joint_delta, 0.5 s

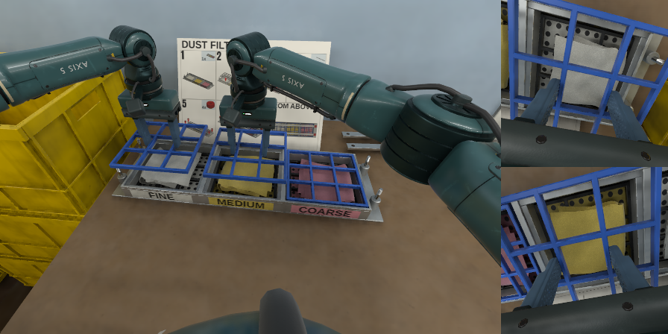R joints 88 -6 -82 48 -97 94 -126, 549 56 112, 0 0 -100, 1 100 0, 62. L joints 95 41 -94 75 -86 90 -147, 555 264 115, -1 -1 -100, 2 100 -1, 62. Torso joints 271. Base. Head 6 43. Camera 112 9 465, 73 7 -68, 10 -100 0

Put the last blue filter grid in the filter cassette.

R500501500501500500500488 L500500500500500500501488 B502512500
